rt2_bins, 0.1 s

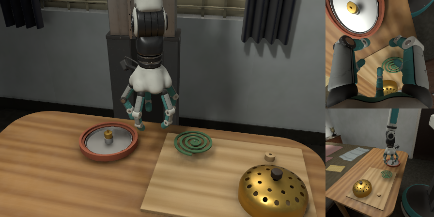R 463 111 111, 0 -1 -100, 4 100 -1, 81, tips 0 -49 147, 46 -15 147, 28 39 146, -28 39 147, -47 -15 146. Camera 1182 229 570, -85 -10 -51, -12 99 -1

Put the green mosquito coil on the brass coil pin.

0 130 146 127 128 128 128 91 128 125 128 131 127 128 130 130 128 126 130 128 126 127 128
